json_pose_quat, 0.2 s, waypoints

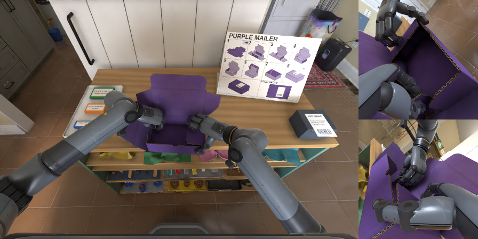R 485 -87 903, 43 23 -87, 46 78 43, 43, tips 91 23 97, 27 80 104, 6 85 111, -16 79 106. L 528 104 881, 26 5 -96, -8 100 3, 0, tips 17 -41 123, 24 -56 125, 6 -53 124, -13 -50 120. Base. Head 0 53. Camera 120 -1 1465, 61 0 -79, 0 -100 0
{"right": {"position": [0.485, -0.087, 0.903], "rotation": [0.178, 0.283, 0.925, 0.180], "gripper": 0.043, "thumb": [0.091, 0.023, 0.097], "index": [0.027, 0.080, 0.104], "middle": [0.006, 0.085, 0.111], "ring": [-0.016, 0.079, 0.106]}, "left": {"position": [0.528, 0.104, 0.881], "rotation": [0.134, -0.037, 0.990, 0.022], "gripper": 0.000, "thumb": [0.017, -0.041, 0.123], "index": [0.024, -0.056, 0.125], "middle": [0.006, -0.053, 0.124], "ring": [-0.013, -0.050, 0.120]}, "base": [0.000, 0.000, 0.000], "head": [0.000, 0.919]}

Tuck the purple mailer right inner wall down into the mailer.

{"right": {"position": [0.489, -0.083, 0.887], "rotation": [0.103, 0.297, 0.935, 0.161], "gripper": 0.042, "thumb": [0.089, 0.024, 0.098], "index": [0.028, 0.081, 0.105], "middle": [0.006, 0.084, 0.111]}, "left": {"position": [0.529, 0.105, 0.868], "rotation": [0.118, -0.035, 0.992, 0.025], "thumb": [0.022, -0.076, 0.104], "index": [0.022, -0.035, 0.115], "middle": [0.006, -0.041, 0.119], "ring": [-0.013, -0.047, 0.119]}, "base": [0.000, 0.000, 0.001]}
